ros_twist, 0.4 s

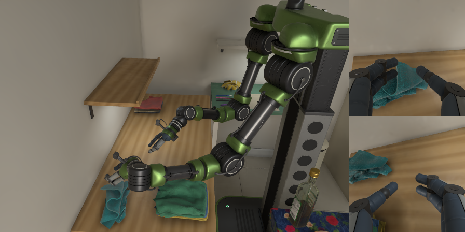R 598 126 135, 70 15 -69, 3 -98 -18, 31, tips 0 -24 145, 12 23 147, -12 23 147. L 715 350 175, 74 -32 -59, -29 -94 15, 32, tips 0 25 146, 12 -24 146, -12 -24 147. Base. Camera 397 1093 891, 8 -86 -51, -100 -9 -1

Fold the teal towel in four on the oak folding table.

right_twist: {linear: {x: 0.002, y: 0.002, z: -0.090}, angular: {x: 0.00, y: 0.00, z: 0.00}}
right_gripper: {position: 0.031}
right_thumb: {thumb_x: 0.000, thumb_y: 0.000, thumb_z: 0.000}
right_index: {index_x: 0.000, index_y: 0.000, index_z: 0.000}
right_middle: {middle_x: 0.000, middle_y: 0.000, middle_z: 0.000}
left_twist: {linear: {x: 0.000, y: 0.002, z: -0.091}, angular: {x: 0.00, y: 0.00, z: 0.00}}
left_gripper: {position: 0.032}
left_thumb: {thumb_x: 0.000, thumb_y: 0.000, thumb_z: 0.000}
left_index: {index_x: 0.000, index_y: 0.000, index_z: 0.000}
left_middle: {middle_x: 0.000, middle_y: 0.000, middle_z: 0.000}
cmd_vel: {linear: {x: 0.000, y: 0.000}, angular: {z: 0.000}}
